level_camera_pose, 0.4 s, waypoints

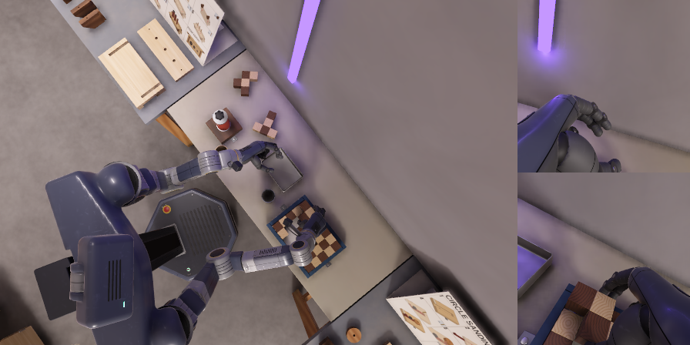R 194 1383 -43, -14 97 18, 79 0 61, 62, tips 15 9 124, 24 86 126, 6 86 125, -10 43 56, -22 42 51. L 55 1195 146, 72 57 -40, -48 0 -88, 39, tips 15 -20 124, 24 -74 126, 6 -73 125, -10 -40 66, -21 -39 59. Base. Camera 1457, 0 100 9, 100 0 0
R549846239486597518579500561062t500500500i500500500m500500500r500500500l500500500 L514799287572557460452500412039t500500500i500500500m500500500r500500500l500500500 B500500500

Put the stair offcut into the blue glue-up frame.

R548849239486597518579500561047t502519498i500490499m500489498r500499500l501499501 L514799286572557460452500412039m500501500l500500499
